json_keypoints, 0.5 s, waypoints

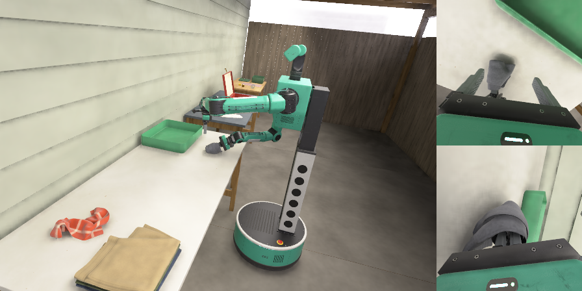R 541 56 47, 83 32 -47, 36 33 87, 4. L 618 50 176, -1 0 -100, 35 -93 0, 100. Base. Camera 76 1769 845, 22 -89 -40, -95 -28 10
{"right": {"points": [442.5, 17.5, 102.5, 537.2, 52.0, 36.3, 545.8, 59.8, 56.9]}, "left": {"points": [619.6, 50.5, 296.3, 639.7, -5.9, 176.4, 597.2, 106.0, 176.3]}, "base": [0.0, 0.0, 0.000]}

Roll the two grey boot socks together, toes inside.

{"right": {"points": [440.1, 23.8, 98.5, 535.4, 58.9, 33.9, 542.7, 65.6, 51.3]}, "left": {"points": [619.8, 50.4, 296.5, 639.9, -6.1, 176.5, 597.4, 105.8, 176.4]}}
